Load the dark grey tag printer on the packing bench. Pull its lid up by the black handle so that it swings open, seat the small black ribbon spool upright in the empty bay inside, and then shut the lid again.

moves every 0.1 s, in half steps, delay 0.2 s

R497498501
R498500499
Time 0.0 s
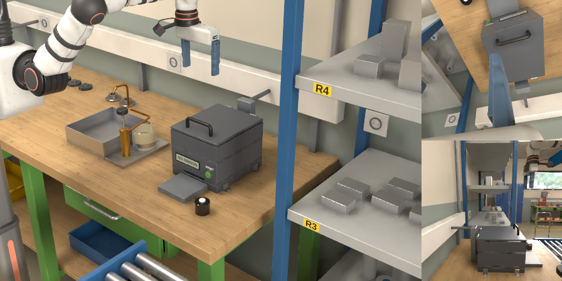C528 R482648642500600500426500567096e422595609

R501504494501496498500
R507508486501490498500
R515512476504486497500
R523520469505480496500
R527530465505474494500
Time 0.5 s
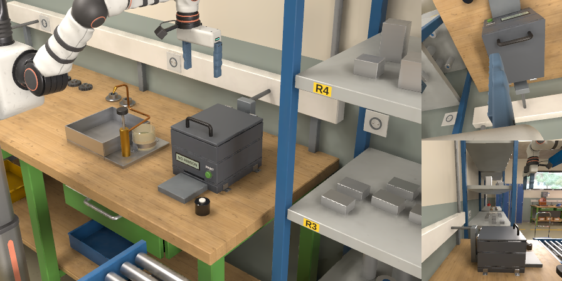C528 R483650639501600501422500563096e423597607

R532538465506468492500
R534546468507464490500
R535554475508460488500
R536562487510456485500
R538566501509452482500
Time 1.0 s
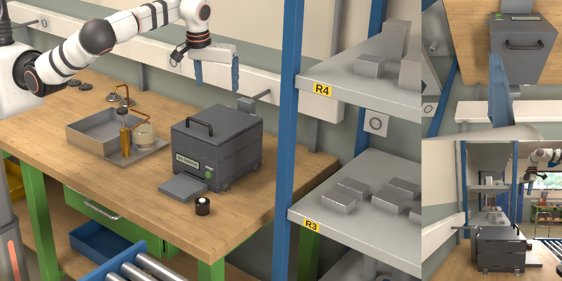C528 R492660630506599509408502538096e428610593

R537566519508450480500
R533562537508450475500e527614491
R530556551510450472500e526624507
R527548566510452472500e521614520
R522536575508456471500
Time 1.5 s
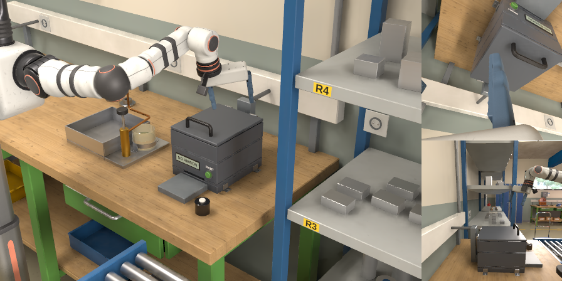C528 R502677634516596523402518493096e436637585

R517524581508460471500
R512516581508464471500
R509506574508470472500
R505500565506476476500
R501496555504480479500
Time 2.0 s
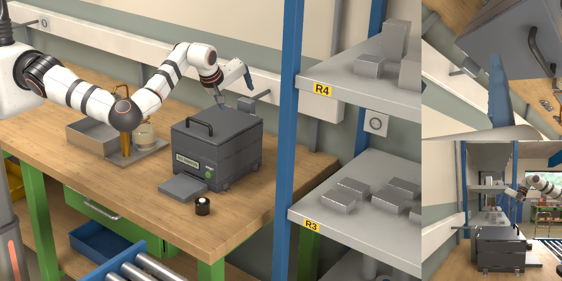C528 R508685654529587540420545460096e440663595

R499494542504486484500
R497494528503492490500
R498496512502496496500
hold
hold
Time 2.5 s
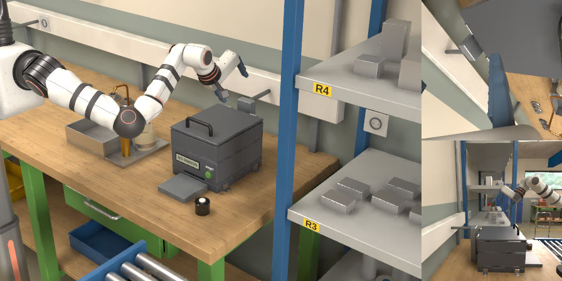C528 R509684666535581547434557451096e441673604

hold
hold
hold
R495496502
hold
R496498500
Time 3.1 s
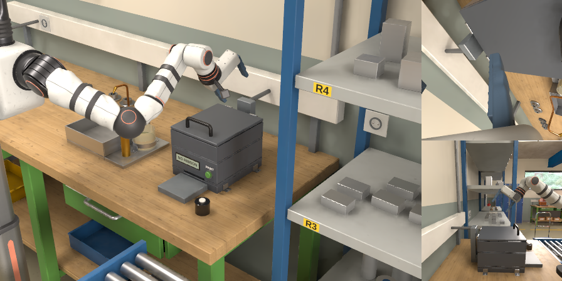C528 R509684666535581547434557451096e441674605

hold
hold
R489502503496502495500
R478508507491506491500
R464512508489510487500
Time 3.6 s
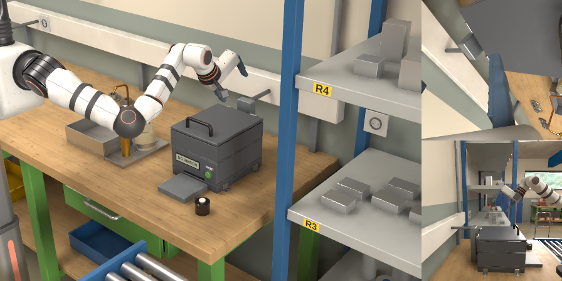C528 R508684666535581547435557451096e441673604

R452514507485514485500
R438520506483514480500
R429528506483512476500
R424532495483514476500
R425536479486516475500
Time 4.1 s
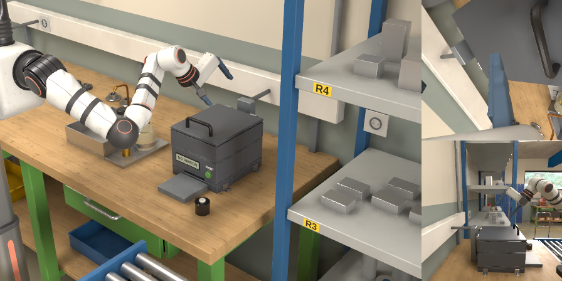C528 R496689668552579532439561450096e436680602

R429546468490516477500
R432558462493514478500
R435566464495510479500
R438568468496508478500
R447566468495506479500
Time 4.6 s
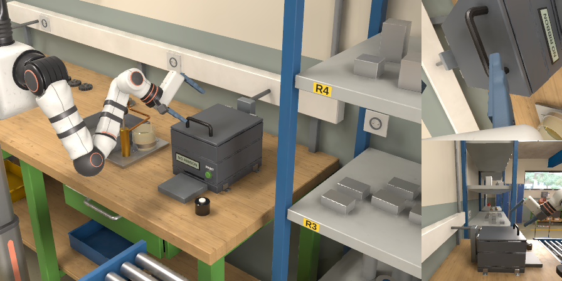C528 R476701661573566518447571453096e410706610

R457562469493506483500
R478556473493506487500
R496548478495506493500
R511536483497504496500
R518524491498502499500
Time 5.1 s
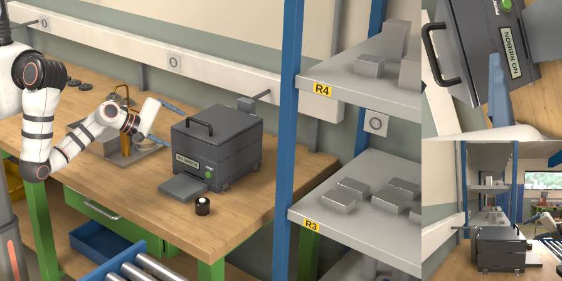C528 R466717652584554510457577452096e372710608

R511510497
R502502501
hold
hold
hold
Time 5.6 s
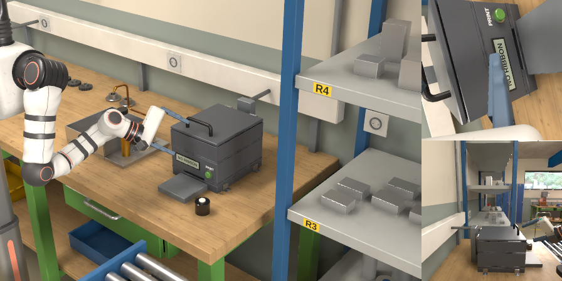C528 R469722650584553509457577452096e375708601

hold
R501500503
R500500504
hold
hold
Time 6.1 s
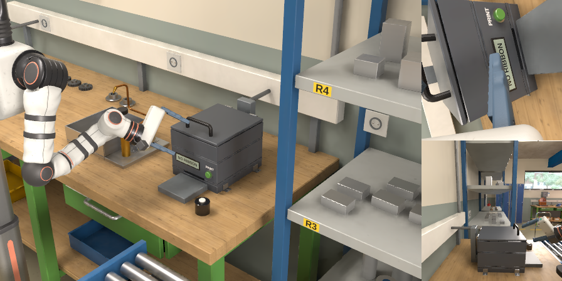C528 R469722650584553509457577452096e376708601

R499500502
hold
R505504503
R514510503
R525518504
R532522503
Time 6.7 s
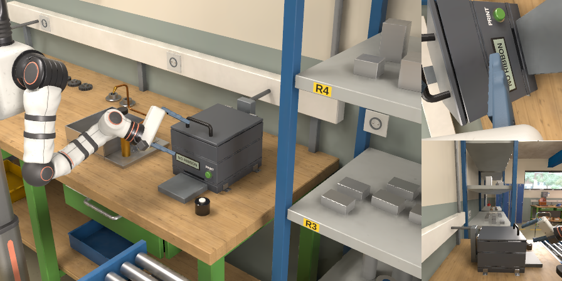C528 R469722650584553509457577452096e376708601

R534520504
R530518507
R521506507
R512486508
R504470509498500499500
